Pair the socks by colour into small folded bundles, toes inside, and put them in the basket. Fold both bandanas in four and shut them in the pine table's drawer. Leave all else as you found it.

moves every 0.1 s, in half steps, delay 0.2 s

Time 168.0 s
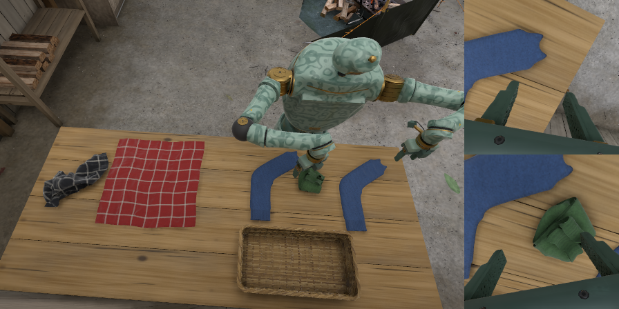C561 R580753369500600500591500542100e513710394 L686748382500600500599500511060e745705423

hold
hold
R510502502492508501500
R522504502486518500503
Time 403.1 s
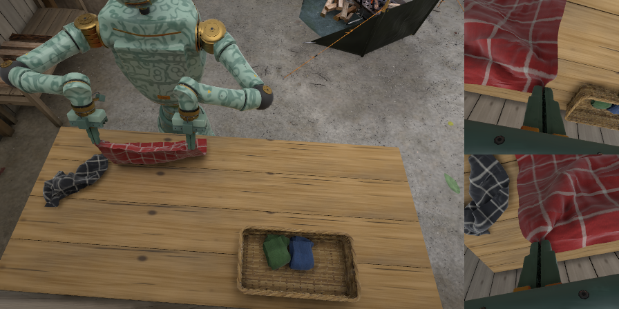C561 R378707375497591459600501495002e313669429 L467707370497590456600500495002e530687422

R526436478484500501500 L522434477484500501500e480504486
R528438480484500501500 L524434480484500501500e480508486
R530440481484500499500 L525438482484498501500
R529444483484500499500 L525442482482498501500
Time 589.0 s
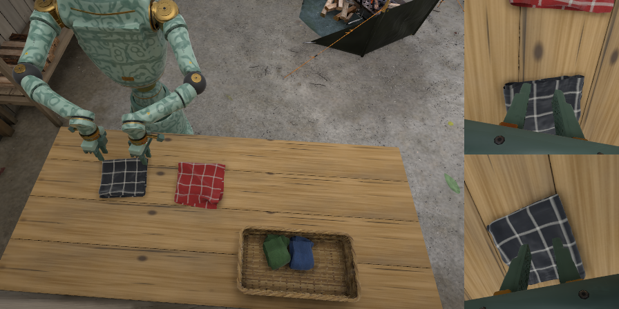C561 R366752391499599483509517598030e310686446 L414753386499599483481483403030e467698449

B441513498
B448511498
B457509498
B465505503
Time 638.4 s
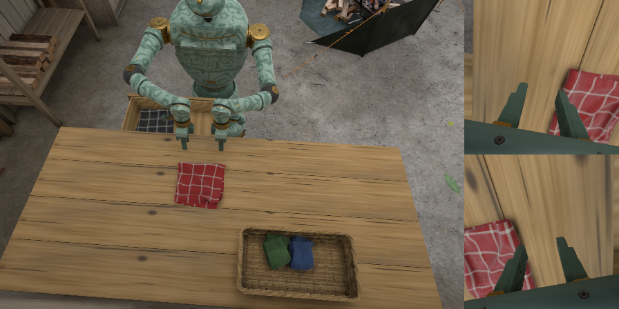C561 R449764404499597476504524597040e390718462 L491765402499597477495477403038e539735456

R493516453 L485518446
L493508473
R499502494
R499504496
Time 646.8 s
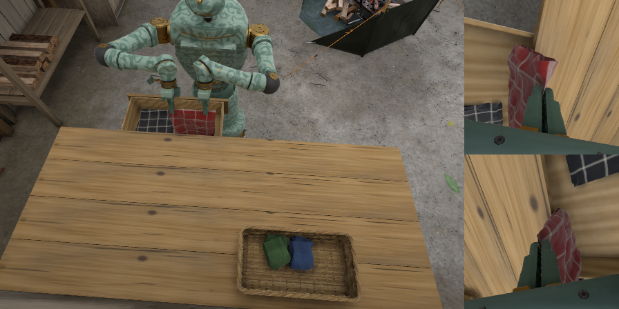C561 R434747439498594465505535594003e360705477 L472747437498594465495465407003e537716453

hold
hold
hold
hold
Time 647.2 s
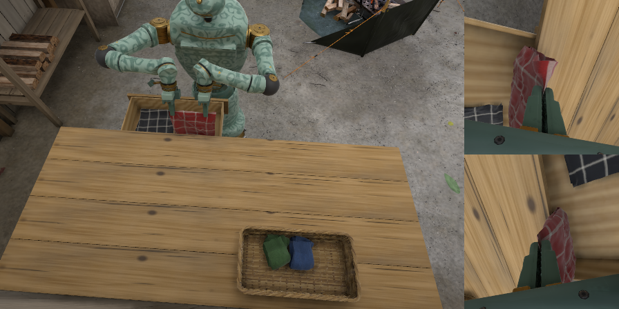C561 R434748439499594466505534594003e360706477 L472749437498594465496465406003e538717453

hold
hold
hold
hold
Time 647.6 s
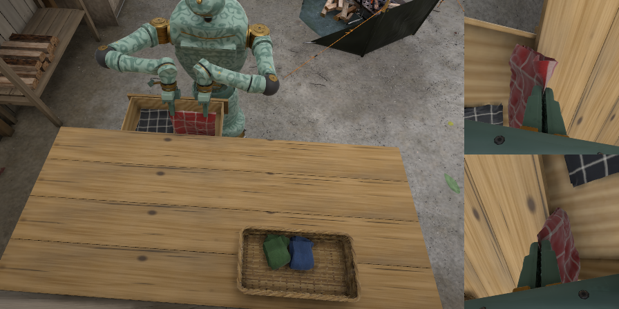C561 R434749439499594466505534594003e360706477 L472749437498594465496465406003e538717453

hold
hold
R491514483502500502500 L491512483504500499500e531514504
R487524474506500501500 L486522472506500499500
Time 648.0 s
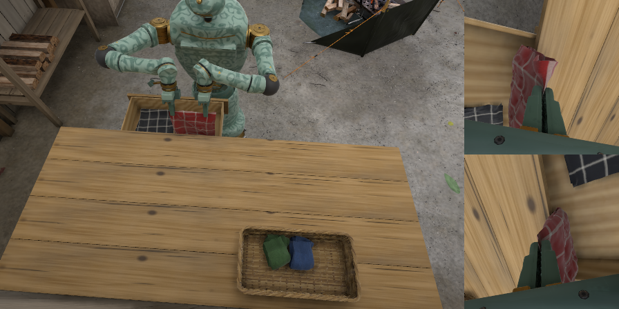C561 R434749438499594466505534594003e360706477 L472749437498594465496465406003e538717453

R484530472508500500500 L484530471506500499500
R486530478508500498500 L485528476506500499500
R487530488506500499500 L487528486506500499500
R489530494506500499500 L488528492508500498500
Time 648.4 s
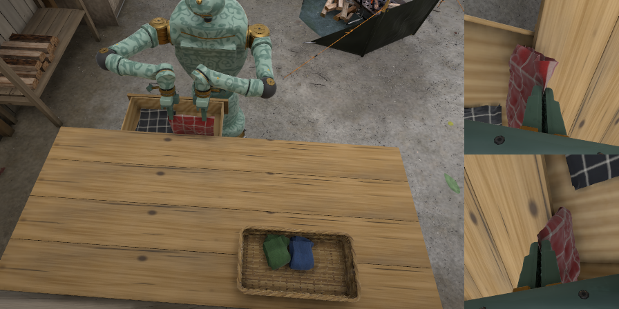C561 R432753435499595470505530595003e360709476 L470753433499595469495469405003e534723453

R490530500506500501500 L492530500508500498500
R491530508508500500500 L493530507506500501500
R494532520508500500500 L494530520506500501500
R495532527506500501500 L495532527508500498500
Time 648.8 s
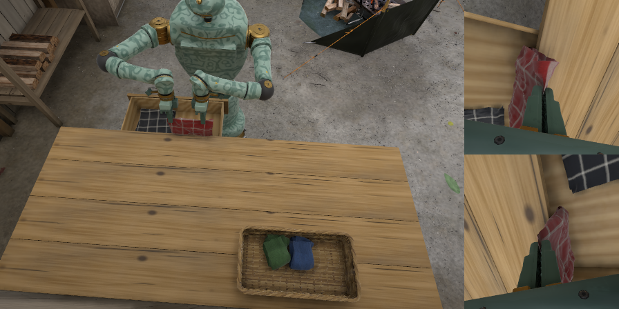C561 R430758435499596473505527596003e360712477 L469758433499596473495473404003e533725454

R496532531506500499500 L496530531508500498500
R497534535508500498500 L498532533508500498500e540514506
R499536537510500500500 L498534533510500498500
R499536537512500500500 L499536535512498498500
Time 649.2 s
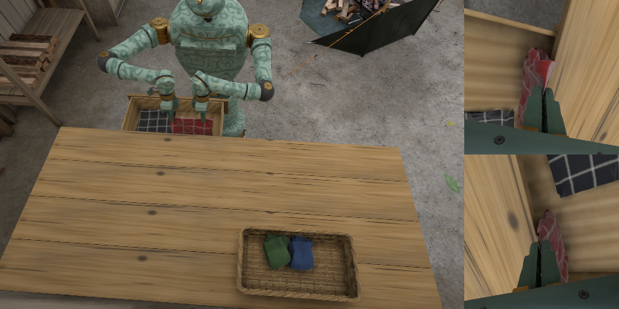C561 R430763441499597477505523597003e358714478 L468763440498597477495477403003e534728454

R499536539514500499500 L499536539514498499500
R498538541514500499500 L500536541514500499500
R500540543512500500500 L500538541512500498500
R499538539512500500500 L499538539512500498500
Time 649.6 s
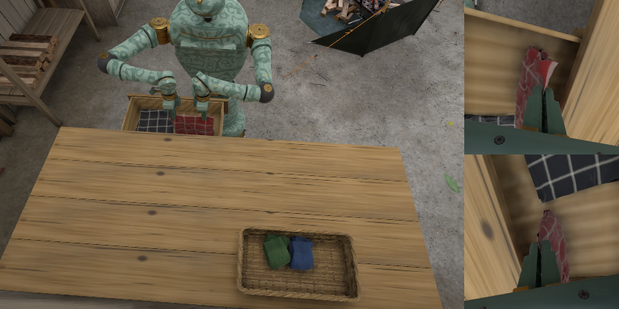C561 R430770450499599485505515599003e357716479 L469770448499599485495485401003e535731455

R499538537512500500500 L499538537514500499500e537526511
R499538535512500500500 L499538535514500499500
R498540533512500500500 L498538533512500498500
R498540531514500499500 L498538531512500498500
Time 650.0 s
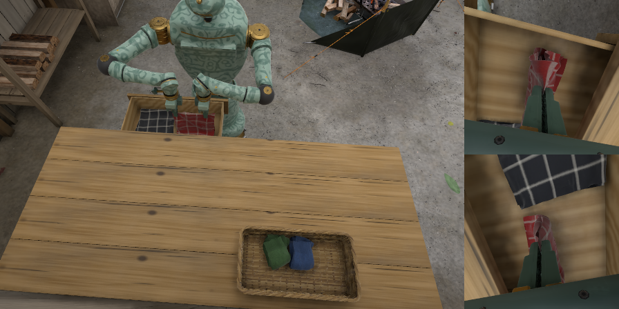C561 R431777460499600493505507600003e356720480 L469778458499600494495494400003e536737456

R500540531512500500500 L498540531512500500500
R500540531512500500500 L499540529512500500500
R499540529512500498500 L499540529512500498500
R499542529512500498500 L499540529512500498500
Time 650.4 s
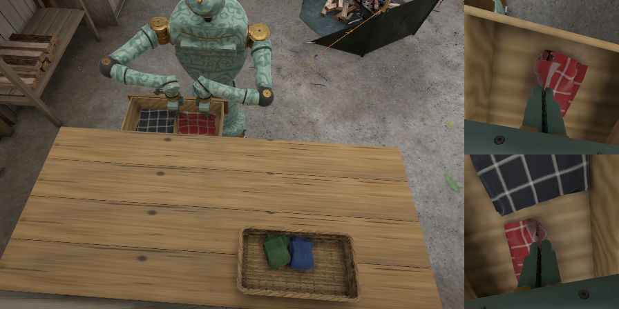C561 R431784466500600500505500600003e356723480 L470784464500600500495500400003e536741457

R500544531512500500500 L498544531514500499500e535538522
R500546531512500500500 L500546531514500499500e535542524
R500550531512500500500 L499548529512500498500e535540524
R498550529514500499500 L498548529512500498500
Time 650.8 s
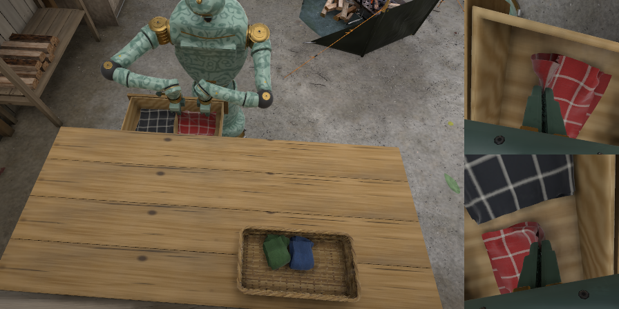C561 R432793474500600509505491599003e357729481 L470793472500600510495510401003e537750461

R499546525512500500500 L499546525512500500500
R500544522512500500500 L498544523512500500500
R499540516510500500500 L499540516510500498500
R498536511508500498500 L498534511508500498500
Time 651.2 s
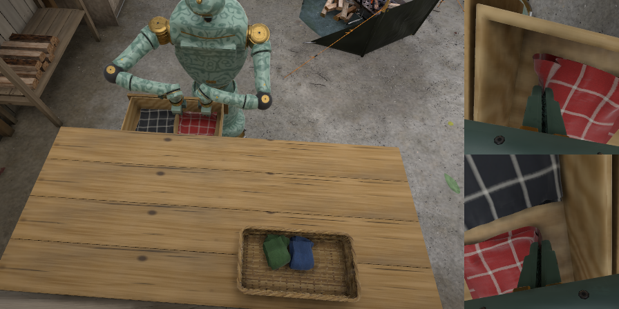C561 R432801480501598517505483598003e357735482 L470801478501598517495517402003e537757465

R498530509506500499500 L497530507506500499500
R499526504506500499500 L499526504506500499500
R498518500 L498518500
hold
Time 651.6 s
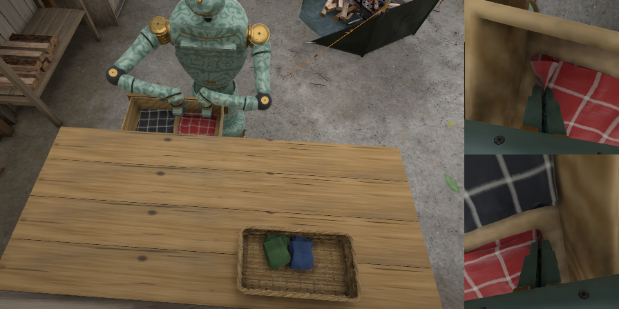C561 R432807482501598522505478597003e358739483 L470807480501598522495522402003e537760467

hold
L498506498
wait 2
R497508496 L497508494
R497512494500500500510 L497510494500500500510
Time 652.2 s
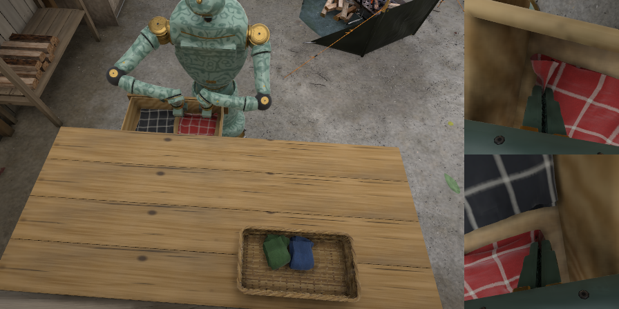C561 R432807483501597522505478597003e358739483 L470807481501598522495522403003e537761468

R497512493500500500506 L497508493500500500506
R498508490 L496506491
R500504490502500500503 L496504489502500500507
R500504490502500500515 L496504489502500500514
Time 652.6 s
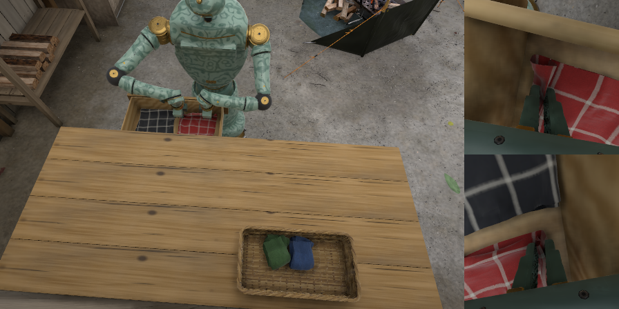C561 R432808482501598522505478597007e358740483 L470808480501598522495522403008e538761468

R498504490500500500500 L496504491
R498502492 L497502493
R499494494498500500500 L497494494498500500500
R497484496 L499484496496500499503e533492500
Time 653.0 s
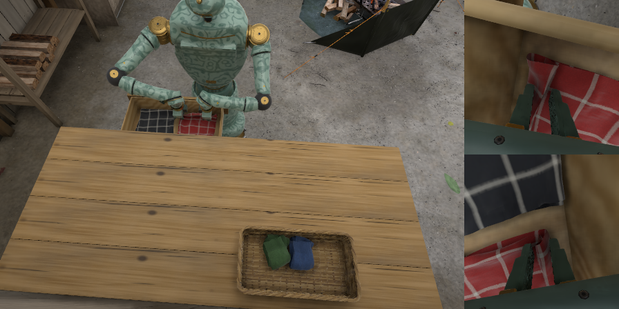C561 R432808481501597522505478597022e358740482 L470808479501597523495523403022e537761468

R497470496498500500500e518480476 L500470498e531482494
R498460498498500498504 L498458498498500500500
R496454499498500498500 L497452496498500500500
R495454497498500500500 L500454498498500498500
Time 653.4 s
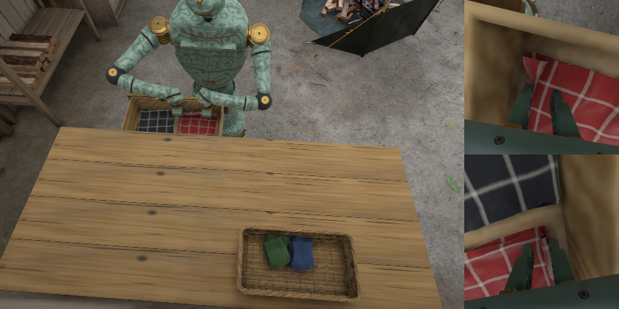C561 R432801480501598520505480598027e357736482 L471802478501598520495520402025e537757465

R495458497498500500500 L505458495494500499500
R493464497498500500500 L513462493492500500503
R491466498498500500500 L522464490490500500500
R489466496496500501503 L532466488490500500500e565472500
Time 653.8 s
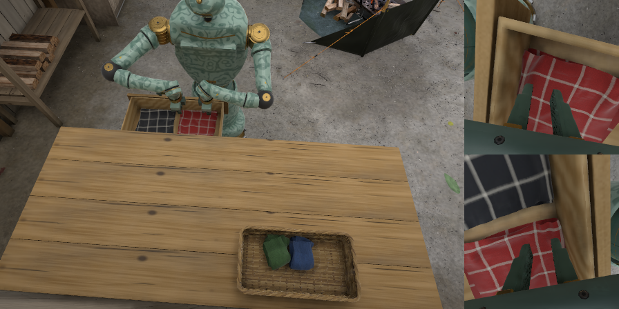C561 R431792480501598518505482598026e355730482 L472792478501599516495516401028e538748461

R487466496 L544466485490500500500
R487468496498500498500 L552464484490500500500
R485468497498500498500 L557464481490500500500
R485470497498500500500 L555468481492500500503
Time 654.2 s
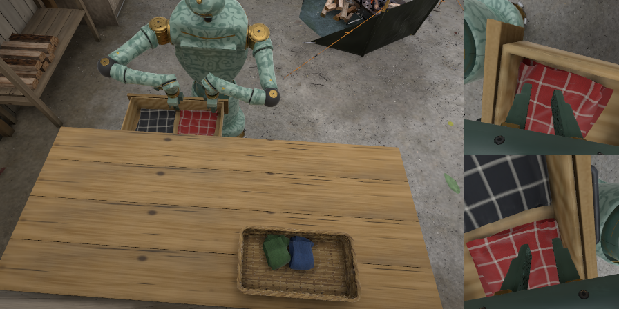C561 R429784480501599515505485599029e353724483 L482784475500600508495508400028e547741459

R489484496498500500500 L537482489496500499500
hold
hold
hold
